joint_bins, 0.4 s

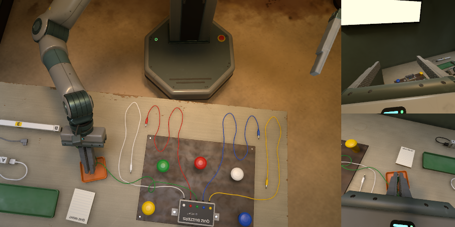R joints 39 46 -33 99 -144 74 34, 749 -402 819, 64 -4 -77, -7 -100 0, 7. L joints 72 60 -35 133 57 -65 -131, 628 233 1262, 88 -43 -19, -42 -90 9, 128. Torso joints 645. Base. Camera 837 -130 1784, -28 1 -96, 2 100 0

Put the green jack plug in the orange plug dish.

124 124 126 118 123 117 125 0 128 128 128 128 128 128 128 255 128 128 128 128
